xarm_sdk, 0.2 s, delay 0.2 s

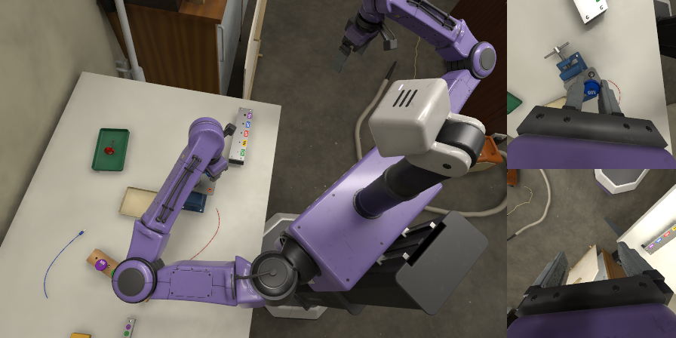R 366 -337 269, 0 0 -100, 0 100 0, 94. L 393 167 127, 0 0 -100, -100 -1 0, 29. Base. Camera 110 334 949, 24 -30 -92, -66 -74 7
right.set_servo_cartesian([366.3, -336.6, 268.9, 180.0, 0.0, 180.0])
right.set_gripper_position(850)
left.set_servo_cartesian([393.5, 166.7, 126.8, -180.0, 0.2, -89.4])
left.set_gripper_position(259)
base.move(0.0, 0.0, 0.0)

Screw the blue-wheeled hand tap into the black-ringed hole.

right.set_servo_cartesian([366.5, -336.6, 268.7, 180.0, 0.0, 180.0])
left.set_servo_cartesian([393.9, 166.8, 126.9, -180.0, 0.2, -89.0])
left.set_gripper_position(359)
